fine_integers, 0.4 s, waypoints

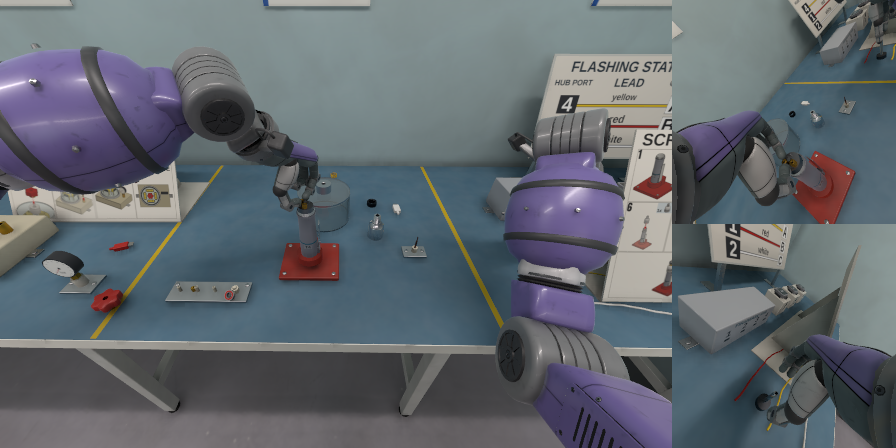R 575 -414 86, 0 0 -100, 17 -99 0, 54, tips 15 13 124, 24 81 125, 6 81 125, -10 40 66. L 576 62 152, 0 0 -100, -86 50 0, 3, tips 17 -32 107, 19 -56 108, 6 -43 69, -10 -41 61. Base. Head 0 40. Camera 203 0 418, 77 0 -64, 0 -100 0
57490,-41421,8606,-31273,-2600,-65,5368,1512,1254,12445,2363,8107,12543,640,8137,12541,-1007,4015,6638,57580,6175,15212,-15637,27219,7,289,1741,-3160,10662,1877,-5555,10828,631,-4343,6863,-979,-4136,6071,0,0,0,16,6991

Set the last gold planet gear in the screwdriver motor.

57489,-41423,8606,-31273,-2600,-65,5419,1522,1231,12446,2362,8140,12542,637,8169,12542,-1005,4013,6565,57474,6534,17185,-15635,27221,7,720,1741,-3049,10659,1753,-6262,10758,631,-4337,7262,-977,-4038,6549,-20,-21,1,3,6988
